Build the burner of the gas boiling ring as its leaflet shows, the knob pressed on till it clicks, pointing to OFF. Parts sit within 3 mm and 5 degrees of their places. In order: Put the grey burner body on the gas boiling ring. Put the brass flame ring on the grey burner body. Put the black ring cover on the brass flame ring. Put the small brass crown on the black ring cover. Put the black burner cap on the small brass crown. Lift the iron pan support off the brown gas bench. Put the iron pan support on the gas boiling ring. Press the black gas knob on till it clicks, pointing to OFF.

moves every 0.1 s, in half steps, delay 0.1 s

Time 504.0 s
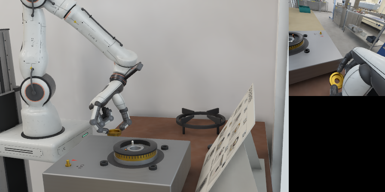C514 R468605552522592466416500446025t523532658i524597656m509562591r486558581l469559573e399485592

R520420444498514501500
R526440423497516499500
R531458409497516499500
R534478402496516500500
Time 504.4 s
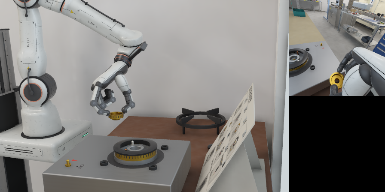C514 R471589543519592465412501453026t523532658i524597657m509563590r486560580l469559572e396484591

R537494398496516500500
R536502397497516499500
R534506398497514499500
R533508400497512499500
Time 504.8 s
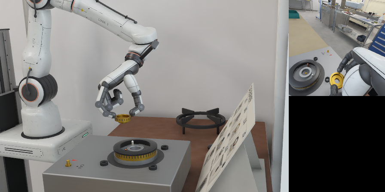C514 R479585519514592463406500466026t523532658i524597657m509563590r486560580l469559572e410486586

R531510404497510499500
R527510413496508498500
R523510425496506498500
R517512443497504499500t502520491i503483494m500501499r499501499
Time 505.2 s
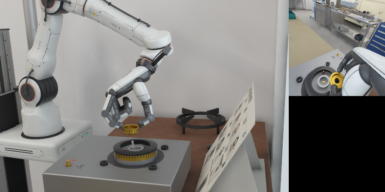C514 R485587500510592462404500473026t523532658i524597657m509563590r486560580l469559572e424491577

R511514463497502499500
R506512480
hold
hold
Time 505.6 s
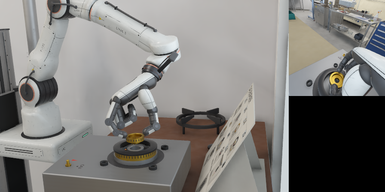C514 R489590489509592461403500476026t524534657i524598658m509564589r485561579l469560572e430495572

hold
hold
hold
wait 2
R496502500504500502500
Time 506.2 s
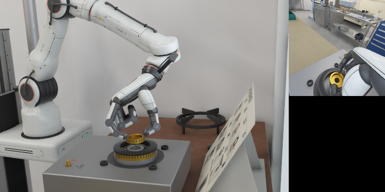C514 R489590489510591460403500476026t524534656i524598658m509564589r485561579l469560572e430495572

R494506501508500505500
R496510500
R498514501
R498514501
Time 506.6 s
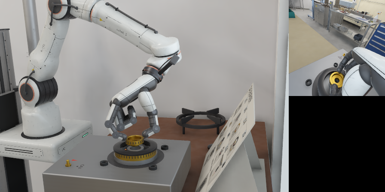C514 R488592489508593463403499476026t524534656i524598658m509564589r485561579l469560572e431495571

R498512501
R498508501
R497506502
R498502501
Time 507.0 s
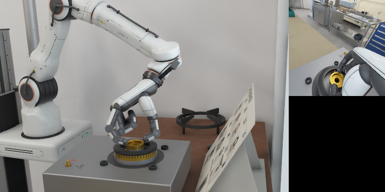C514 R488595489508593463403498476026t524534656i524598658m509564589r485561579l469560572e432496570

hold
hold
hold
R498498501t501509497i501490496
Rt500499500i500499500
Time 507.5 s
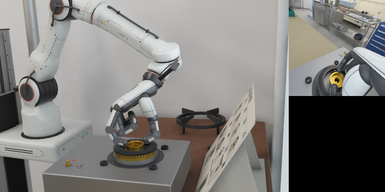C514 R489596489508593463403498476026t524534656i524598658m509564589r485561579l469560572e432496570

Rt499499501i500501500
Rt499499502i500502500
Rt497498505i500503500
Rt499498502i499504501m500498507r500500504l501497504
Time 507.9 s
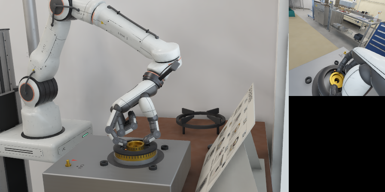C514 R489596489508593463403499476028t523532657i524599658m509564589r485561579l469560572e432496570

Rt500499499i499503500m500498510r500499505
Rr500499505l501498504
Rt501501497m500500505r500500504l501498503
Rm500500505r500501504l501498504
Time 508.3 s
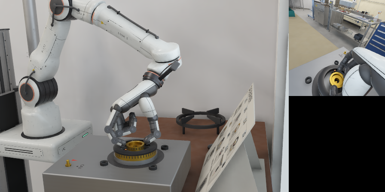C514 R489596489508593463403499476030t523531658i523603658m509562599r486559585l469556577e432496570

Rt500500498m500500505r500500503l501498504
R496490500t497497505i499502505m500500504r500500503l501500502
R496474500r500500503l501500502
R504462511r500500503l501500502
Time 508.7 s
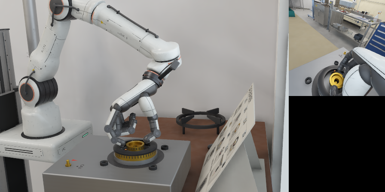C514 R488595489508593463403498476031t522531658i522604660m509562604r486560589l470554581e432496570

R517460527m500500501r500499502l500500502
R531474551500498500500t499499500l500501502
R544490574498496501500t501499500r500499501
R553504587497494499500r500499501
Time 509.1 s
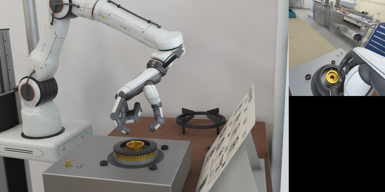C514 R492588495508593464403499475033t520529662i522605663m509562605r486559592l470554584e431495573

R558514591499494498500r500499501
R558518591499494498500t501500500r500499501
R561522589499492498500r500499501
R564526583499492498500
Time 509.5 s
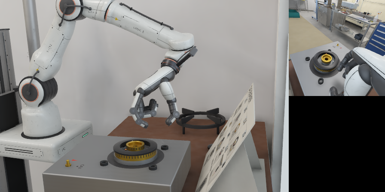C514 R507591517510592462404498471034t521528662i522605663m509562605r486558593l470555585e437497579

R569530580499492498500
R573534575501490497500
R576538568500490496500
R578542560500490496500
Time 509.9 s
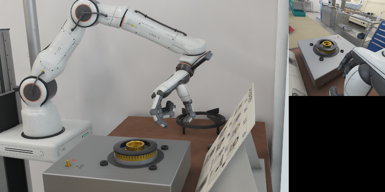C514 R523598534513591461406498465034t522528662i522605663m509562605r486557594l470555585e447503585

R579546557500490496500
R579548553500492496500
R581548549500492496500
R577548547500492496500
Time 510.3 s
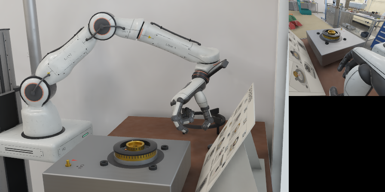C514 R541608546516590460408499460034t522528662i522605663m509562605r486557594l470555585e461516590

R571546541500492496500
R557540533501492497500
R541534522
R523522512
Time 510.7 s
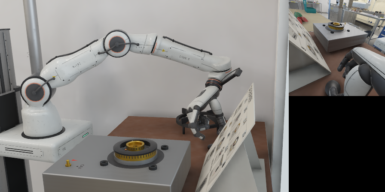C514 R556617555518590460410498456034t522528662i522605663m509562605r486557594l470555585e472533595

R508508502
hold
R499498498
hold
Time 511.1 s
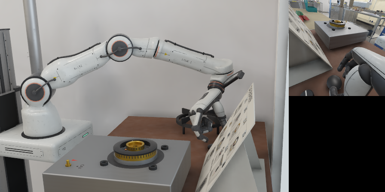C514 R558620556519590461410499456034t522528662i522605663m509562605r486557594l470555585e474537596

hold
hold
hold
R498496497
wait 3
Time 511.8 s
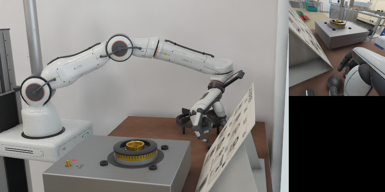C514 R558619556519590461410500455034t522528662i522605663m509562605r486557594l470555585e474537596

R498512497
R500526496
R500534496
R499532498499500498500
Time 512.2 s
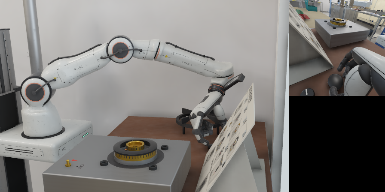C514 R559623555519590461410500456034t522528662i522605663m509562605r486557594l470555585e475538595

R497526499
R497516499
R497508499
hold
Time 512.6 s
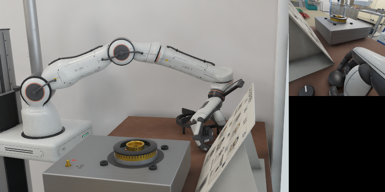C514 R559628555520590460410500456034t522529661i522605663m509562605r486557594l470555585e476540596

Rt499499501
hold
Rt500502496
Rt501508493
Rt502512494
Rt499501502i500496499
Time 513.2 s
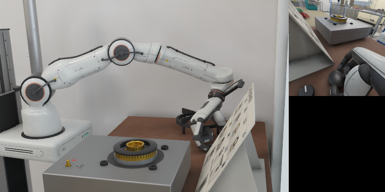C514 R559628555519590460410500455029t523533656i522605662m509562605r486557594l470555585e476541596

Rt499505502i502486496m500500496r500500497l500501497
Rt499513499i503478493m500499495r500500496l501501496
Rt501519496i503478493m500500495r500500496
Rt501520493i503479491m500500495r500500496l501501496
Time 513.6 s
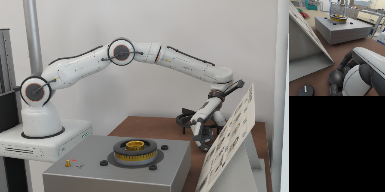C514 R559628555520590460410500456027t523533659i522602661m509561601r486557590l470556581e476541596

Rm500500496r500500496
R499500498i504479492m500500496r500501496l501501497
R499496498t501519494i503480493m500500496r500501496l500501497
R497488499m500500496r500501496l500501497
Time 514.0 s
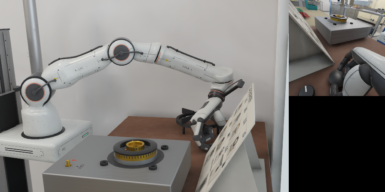C514 R559628555520590461410500456026t523534658i523601660m509562596r486558586l470557577e476540595

R497478499m500500496r500501496l500501497
R495458499
R488440500t503521492i503484495m500501497r499501497l500501498
R474426504
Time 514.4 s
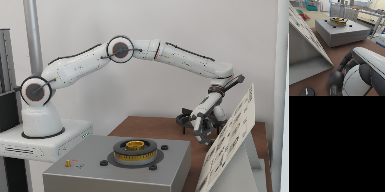C514 R558622555520590461410500455027t522532659i523599659m509562591r486559581l469559574e475538595

R458422504m500502498r499502498
R443428495500492500500
R430438481499486503500
R424444464499480503500
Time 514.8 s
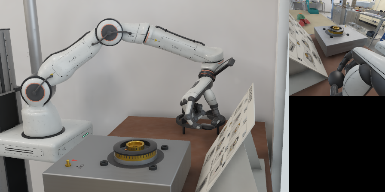C514 R549606555522590462413501451028t522532659i524599659m509564589r485560579l469559573e465522595

R428450447499472503500i501485496r500501500
R433454435501468502500
R438458432501466502500
R440462431498466501500
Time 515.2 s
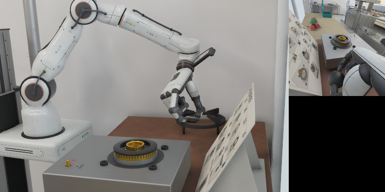C514 R535596544530590468426501433028t522533659i523599659m509564589r486561580l469559573e445501592

R441466430498466501500
R441472430498466501500
R439476427498466501500
R434480421498466501500
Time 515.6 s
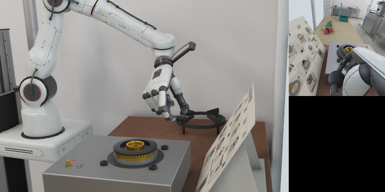C514 R522590529538590477447501415028t522533659i523599659m509564589r486561580l469559573e423490588

R430482416498466501500
R428486415498472501500
R427492413497480499500t504521491
R429496417497490499500
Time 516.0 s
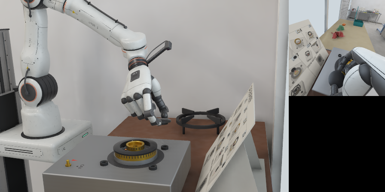C514 R508588512542590487469501405028t522533659i523599659m509564589r486561580l469559573e403485588

R430500419
R438502428
R449506439
R460508454
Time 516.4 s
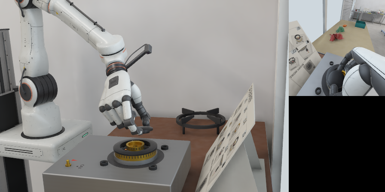C514 R495588497543590489473501404028t524533659i523600660m509564589r486561580l469559573e397484589

R474512469
R485508483
R493502492
R499500498498500501500
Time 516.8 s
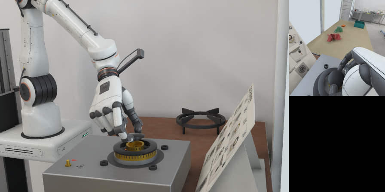C514 R489590490543590488472501404028t524533658i523600660m509564589r486561580l469559573e397484588

R500500500
hold
R500502500503502501500
R501510502507502503500
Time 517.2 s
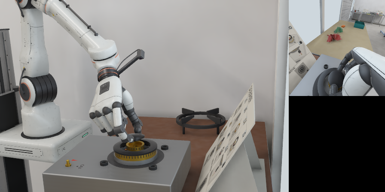C514 R489591490542590488472500404028t524533658i523600660m509564589r486561580l469559573e397484588

R501514502507502503500
R500512500504500502500
R498510501t502522491i502485496
R498508501
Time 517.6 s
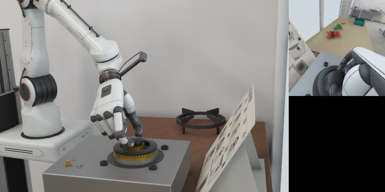C514 R489594490540591491471503404028t524533658i523600660m509564589r486561580l469559573e399485586

R498508501
R500506500
hold
R498504501
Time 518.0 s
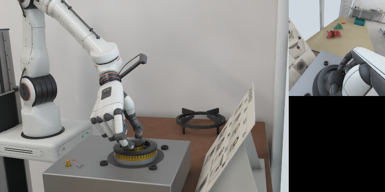C514 R489595490540591491472503404028t524533658i523601660m509564589r486561580l469559573e400485586

hold
hold
Rt501519493i502483496
Rt500509497i501492498
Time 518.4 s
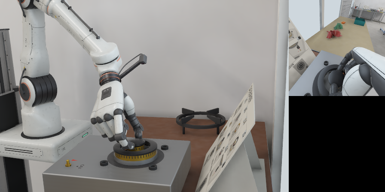C514 R489595490540591491472503404028t524534658i523601660m509564589r486561580l469559573e400485586

Rt500500501i500499500
Rt499499503i500500502
Rt500498504i500501504
Rt502498504i500501504
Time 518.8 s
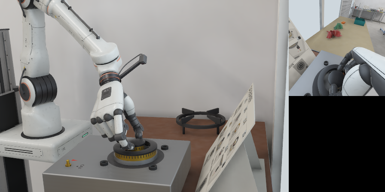C514 R489595490540591491472503404030t524532659i522603663m509564589r486561580l469559573e400485586

hold
R500492500i499500501
R500480500t499501500
R500464500t495501500
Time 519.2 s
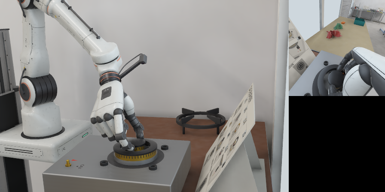C514 R489594490540591491471503404032t526530663i522604666m509564589r486561580l469559573e400485586

R498456501t496499502m500499502r500499501l500499501
R498464501t498498501i500500499m500499508r500499502l501497504
R500482500t500497501i500501499m500497510r500497509l500499504
Rt500498500m500498510r500498506l501498507
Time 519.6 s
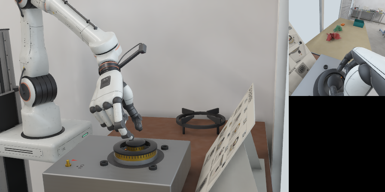C514 R489587490540591491471503404032t522530664i522604665m509563594r486559582l469557575e397484588

Rm500500508r500499504
Ri500501500m500501506r500500503l500500504
Rt499499500l501500502
R498500501r500500503l501500502
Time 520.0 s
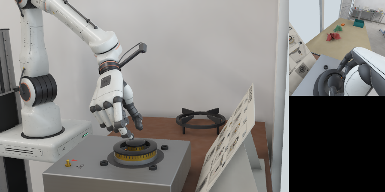C514 R489587490540591491471503404034t522528664i522605665m509562605r486558589l469556581e397484588

Rr500500503l501500502
R498500501r500500503l500500502
Rl500499502
Rr500500502
